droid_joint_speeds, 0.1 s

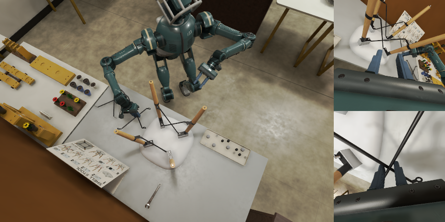R joints 67 81 -65 90 -82 75 33, 471 -458 832, 26 24 -93, -39 -86 -33, 22. L joints 94 38 -76 110 -101 38 50, 504 -34 1054, 46 -80 -37, -67 -59 45, 34. Torso joints 259. Base. Camera 1018 -348 2003, -40 8 -91, 32 95 -6

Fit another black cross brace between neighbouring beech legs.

[-0.07, 0.12, 0.17, 0.06, 0.22, -0.73, -0.95, 1.00, 0.00, 0.00, 0.00, 0.00, 0.00, 0.00, 0.00, 0.69, 0.000, 0.000, 0.000, 0.00]
